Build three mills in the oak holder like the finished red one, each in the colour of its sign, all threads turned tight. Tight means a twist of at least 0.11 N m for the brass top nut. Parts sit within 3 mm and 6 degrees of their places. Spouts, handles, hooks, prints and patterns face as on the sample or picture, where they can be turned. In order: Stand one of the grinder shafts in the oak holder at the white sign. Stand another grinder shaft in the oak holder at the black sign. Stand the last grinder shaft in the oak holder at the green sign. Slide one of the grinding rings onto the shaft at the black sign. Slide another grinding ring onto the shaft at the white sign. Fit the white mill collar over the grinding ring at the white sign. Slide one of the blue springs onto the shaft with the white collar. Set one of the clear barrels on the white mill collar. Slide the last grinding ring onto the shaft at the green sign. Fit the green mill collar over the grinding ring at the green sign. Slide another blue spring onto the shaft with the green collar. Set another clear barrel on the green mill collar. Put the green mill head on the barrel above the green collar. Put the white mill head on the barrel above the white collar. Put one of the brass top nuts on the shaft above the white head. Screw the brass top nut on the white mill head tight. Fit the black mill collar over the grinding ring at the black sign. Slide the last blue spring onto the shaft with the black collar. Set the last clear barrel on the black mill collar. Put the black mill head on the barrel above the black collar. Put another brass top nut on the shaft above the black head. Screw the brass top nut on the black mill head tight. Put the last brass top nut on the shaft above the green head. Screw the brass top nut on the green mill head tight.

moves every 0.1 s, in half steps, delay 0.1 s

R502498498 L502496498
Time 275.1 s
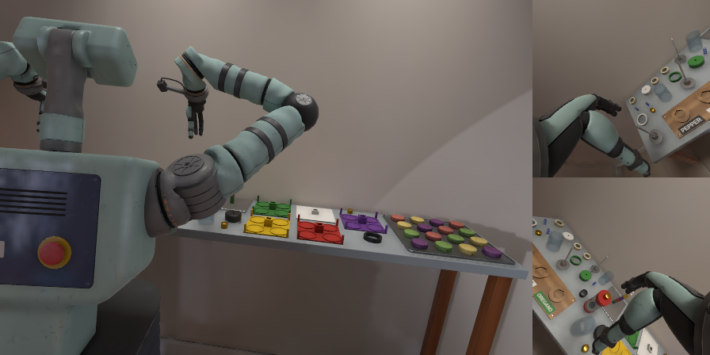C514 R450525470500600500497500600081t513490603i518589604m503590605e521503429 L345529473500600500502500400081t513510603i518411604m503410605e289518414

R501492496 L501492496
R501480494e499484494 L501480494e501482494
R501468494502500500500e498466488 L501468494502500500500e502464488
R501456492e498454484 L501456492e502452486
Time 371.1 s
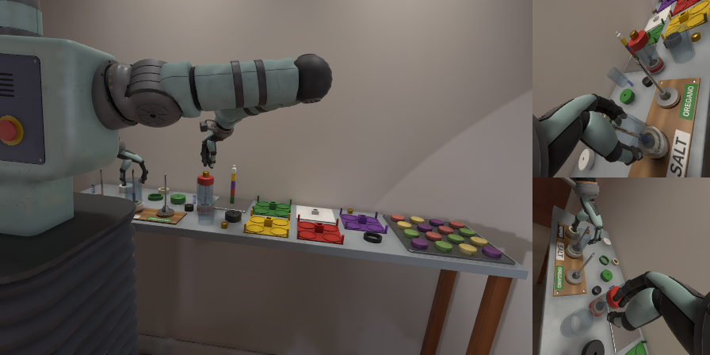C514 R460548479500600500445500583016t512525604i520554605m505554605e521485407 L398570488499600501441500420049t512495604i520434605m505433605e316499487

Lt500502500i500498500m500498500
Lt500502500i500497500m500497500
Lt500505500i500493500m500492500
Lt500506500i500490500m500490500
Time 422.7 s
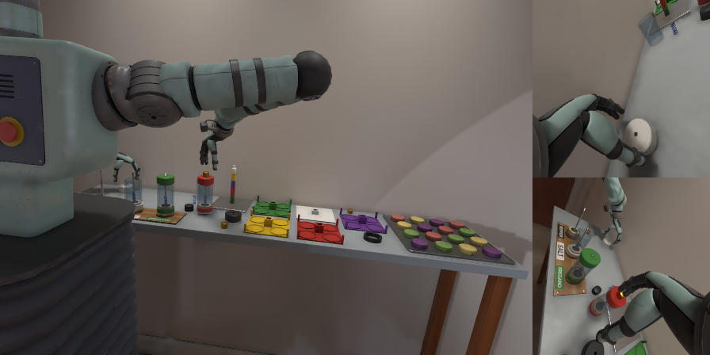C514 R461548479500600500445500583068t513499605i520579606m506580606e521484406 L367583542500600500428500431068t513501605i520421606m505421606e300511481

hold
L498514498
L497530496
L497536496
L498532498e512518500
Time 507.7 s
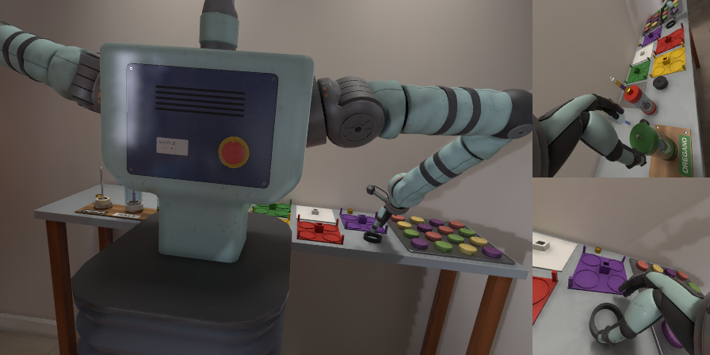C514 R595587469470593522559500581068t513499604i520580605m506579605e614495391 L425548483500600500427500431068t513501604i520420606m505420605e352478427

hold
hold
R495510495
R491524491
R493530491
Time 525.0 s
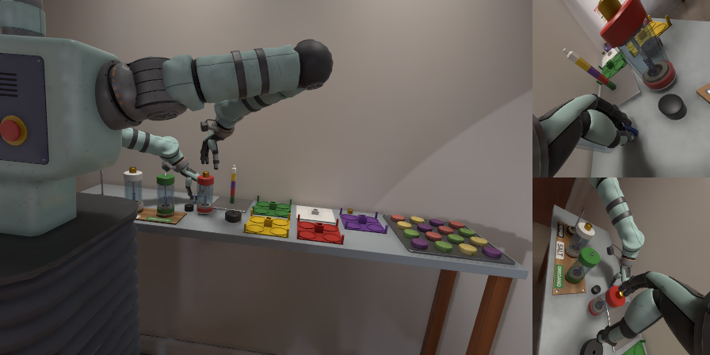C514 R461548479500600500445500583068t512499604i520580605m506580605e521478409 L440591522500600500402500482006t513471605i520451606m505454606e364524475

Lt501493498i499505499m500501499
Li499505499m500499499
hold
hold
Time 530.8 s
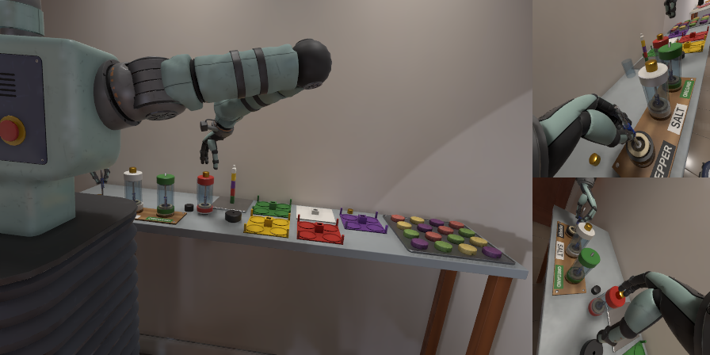C514 R461548479500600500445500583068t512499604i520580605m506580605e521478409 L369575492532592477441500419004t513470605i521451606m506455605e278500466

L502530498
L500520498
L500514498t501495498i499504498m500500499
L500506498t500498500i500501500m500500499
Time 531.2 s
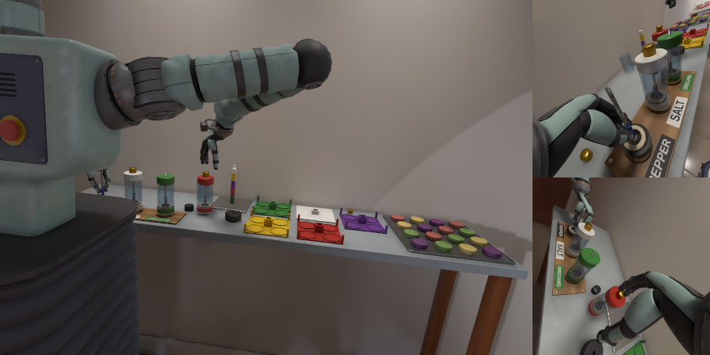C514 R461548479500600500445500583068t512499604i520580605m506580605e521478409 L369580492532592477441500419004t513470605i521451606m505455605e278504466

Lt500501500i500499500m500499500
Li500499500m500498501
Lt500502500i500498500m500497501
Lt500503500i500498500
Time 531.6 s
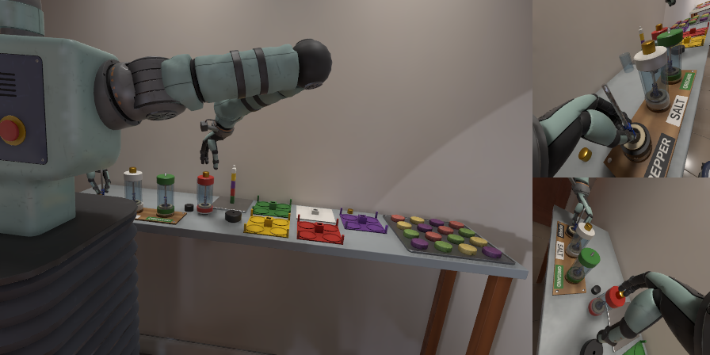C514 R461548479500600500445500583068t512499604i520580605m506580605e521478409 L369581492532592477441500419007t513471605i521450606m505454605e278505466

L500498498t500505500i499495500m500494500
Lt500508499i499493499m500490500
Lt500506499i499495499
hold
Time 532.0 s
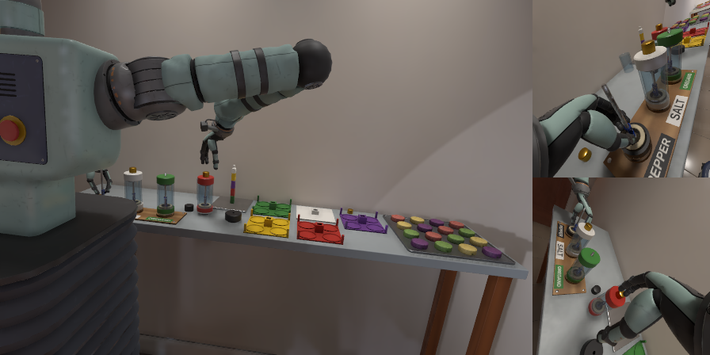C514 R461548479500600500445500583068t512499604i520580605m506580605e521478409 L369581492532592477441500419019t513477605i520444606m505446605e278505466

Lt500501500m500498500
hold
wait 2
R494498517t500502500i500499500m500499500 L500484498
R489496538t500507501i500497501m500497500 L496470499
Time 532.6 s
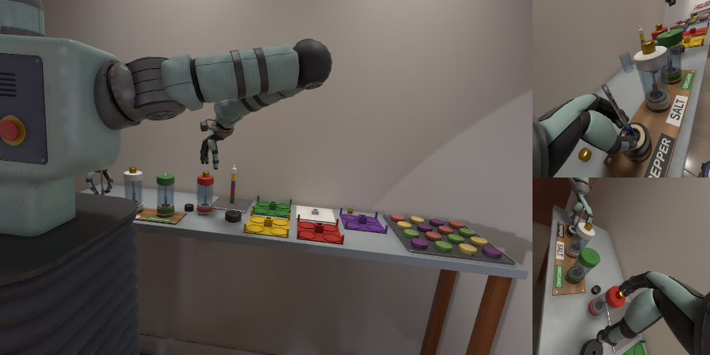C514 R460548481500600500445500583068t512499604i520580605m506580605e520479411 L369580492532592477441500419023t513479605i520443605m505443605e278505466

R480496565t500502500i500499500m500499500 L479466509505502505500
R475498588500500500500i500499500 L460462515509506511500
R473502598 L439450514512510515500
R471504603e464516592 L424436508515512518500
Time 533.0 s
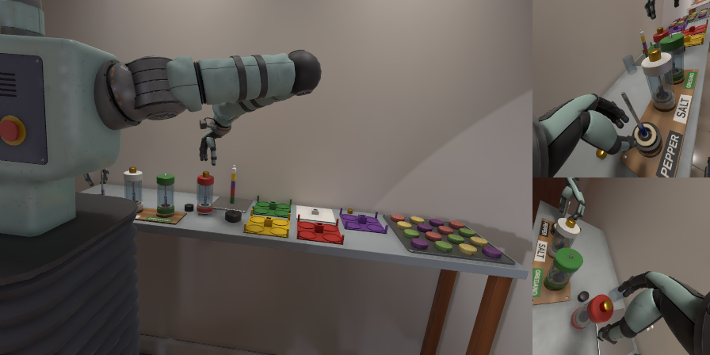C514 R457548496500600499444501583064t512502605i520578606m506578605e518481423 L362573494526595481438501421023t513479605i520443605m505443605e277497465

R471510603t500499500 L419428501517512520500
R471516601 L418426493517512522500
R472526596 L422428488517510522500
R474538594 L427434485516510518500
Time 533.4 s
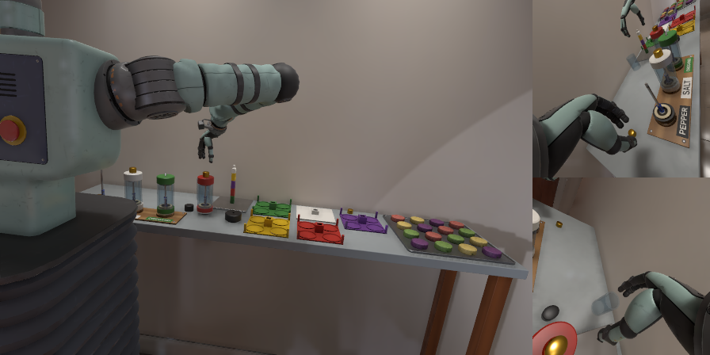C514 R449553521500600499444501583065t512501605i520578606m506578605e506488446 L342556495509599494431501427023t513479605i520443605m505443605e268476448

R478554582 L446448485512510515500
R482564565 L464464489508508511500
R491560539 L483480494
R498546516 L496492497
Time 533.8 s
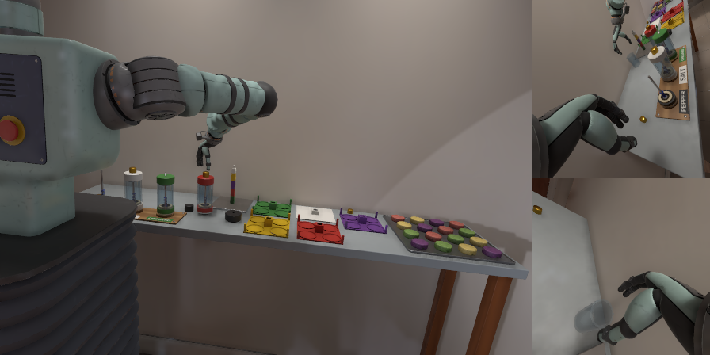C514 R445564535500600499444501583065t512500605i520578606m506578605e497497456 L333549493501600500427501431023t513479605i520443605m505443605e263473438

R503524504
hold
hold
hold
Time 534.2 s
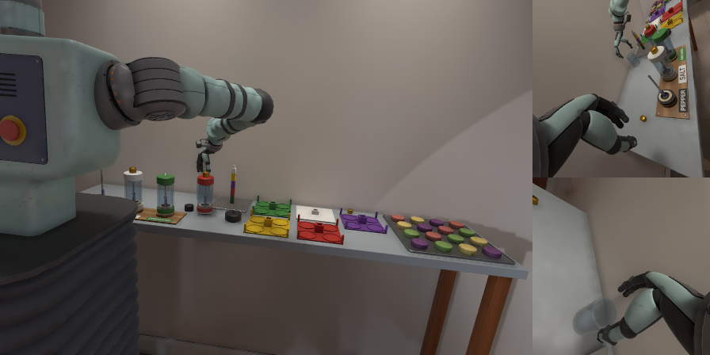C514 R445569536500600500444500583065t512500605i520578606m506578605e495501458 L333548493501600500427501431023t513479605i520443605m505443605e263473437

hold
hold
hold
L502496500
hold
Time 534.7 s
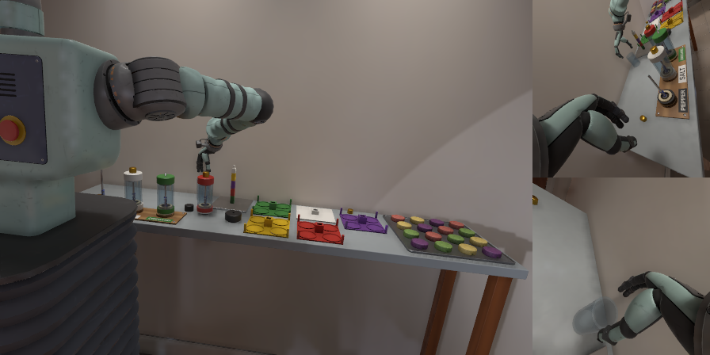C514 R445569536500600500445500583065t512500605i520578606m506578605e495502458 L333549493501600500427501431023t513479605i520443605m505443605e263473437

hold
L502498498
hold
R502506498
R501524496e493510505
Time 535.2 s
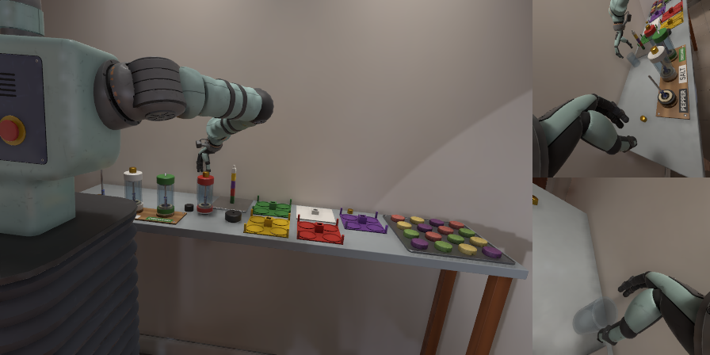C514 R445569536500600500445500583065t512500605i520578606m506578605e495501458 L333549493501600500427501431023t513479605i520443605m505443605e263473437

R501536496
R502538498
R500528498
R500510498
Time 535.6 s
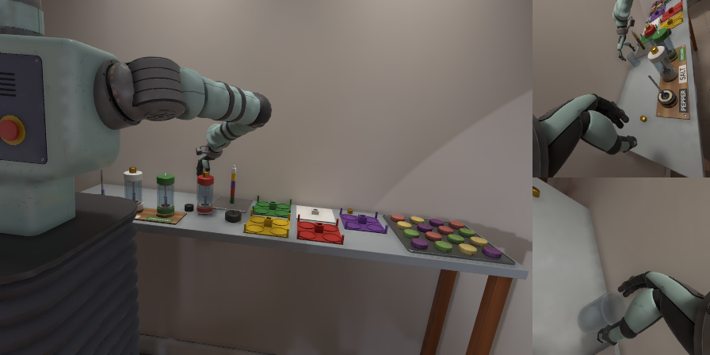C514 R446577536500600500445500583065t512500605i520578606m506578605e493506459 L333549494501600500427501431023t513479605i520443605m505443605e263473437

hold
R501498496
Rt500505500i500496500m500495500
hold
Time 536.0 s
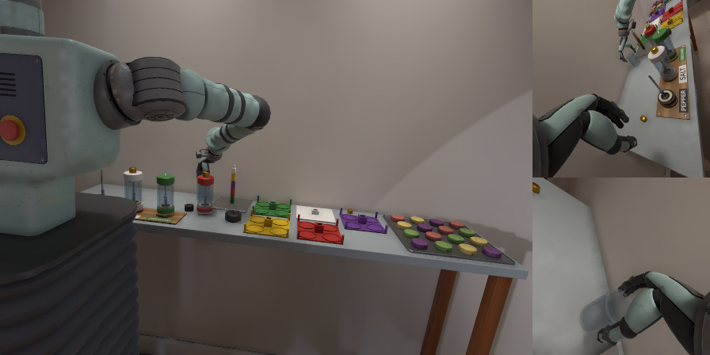C514 R446578536500600500445500583065t512500605i520578606m506578605e493506459 L333549493501600500427501431023t513479605i520443605m505443605e263473437

R500496498i500496500m500495500
Rt500504500i500496500m500495500
Rt500504500i500496500m500495500
Rt500504500i500496500m500495500
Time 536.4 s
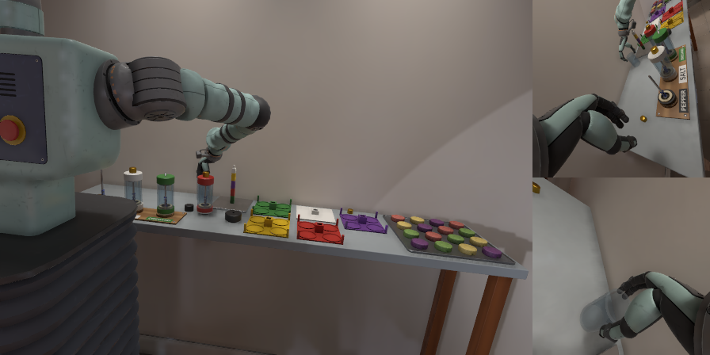C514 R446578536500600500445500583054t512506605i520573606m505572605e493506459 L333549494501600500427501431023t513479605i520443605m505443605e263473437

Rt500504500i500496500m500495500
Rt500499500i500495500m500499500
Rt501500500i500500499
Rt501505500i500499500m500498500
Rt501511500i500498500m500496499
Rt500510499
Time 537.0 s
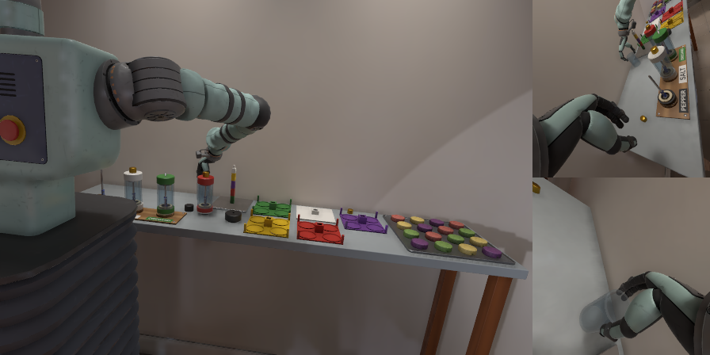C514 R446578536500600500445500583050t513507605i520570605m505569605e493506459 L333549494501600500427501431023t513479605i520443605m505443605e263473437

Ri499496500m500495499
hold
Ri499495500
Rt500508500
hold
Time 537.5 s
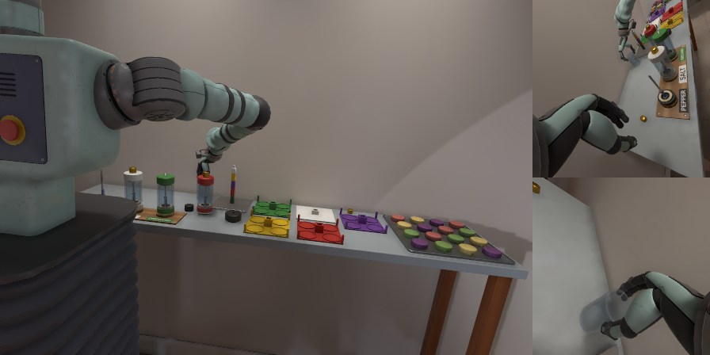C514 R446578536500600500445500583047t513509604i520569606m505569605e493506459 L333549494501600500427501431023t513479605i520443605m505443605e263473437

R500490498
R500474498
R489456491
R471440480
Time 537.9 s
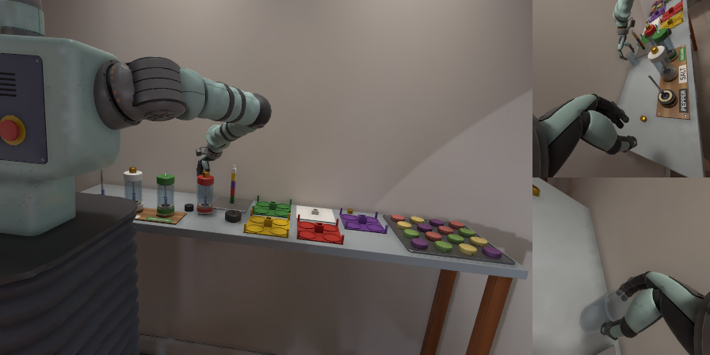C514 R445575536500600500445500583047t512508605i520569606m505568605e494505459 L333549494501600500427501431023t513479605i520443605m505443605e263473437

R451432466
R432432457
R421436452
R419442448
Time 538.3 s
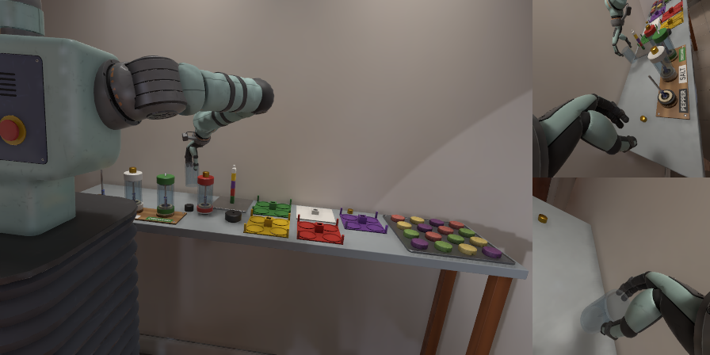C514 R433561529501600500445500583047t512508605i520569606m505568605e495495458 L333549493501600500427501431023t513479605i520443605m505443605e263473437

R416448446
R414450447e468464518
R414452447e460464521
R412456447e456466522
